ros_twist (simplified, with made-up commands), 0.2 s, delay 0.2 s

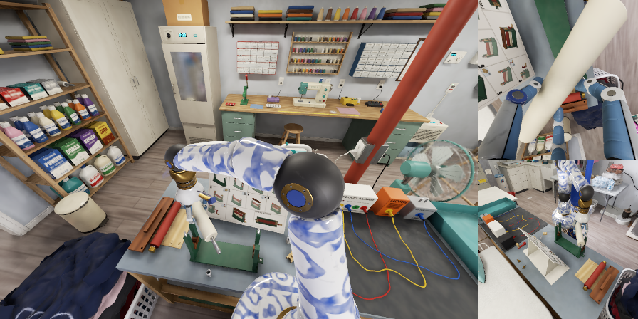R 338 373 1107, 1 2 -100, -66 75 1, 57, tips 0 -36 155, 31 19 147, -31 19 147. Base. Camera 25 163 1625, 77 11 -63, 14 -99 0

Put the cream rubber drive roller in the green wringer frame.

twist: {linear: {x: -0.071, y: -0.166, z: -0.057}, angular: {x: -0.03, y: 0.02, z: 1.26}}
gripper: {position: 0.042}
thumb: {thumb_x: 0.000, thumb_y: 0.000, thumb_z: 0.000}
index: {index_x: 0.000, index_y: 0.000, index_z: 0.000}
middle: {middle_x: 0.000, middle_y: 0.000, middle_z: 0.000}
cmd_vel: {linear: {x: 0.000, y: 0.000}, angular: {z: 0.00}}
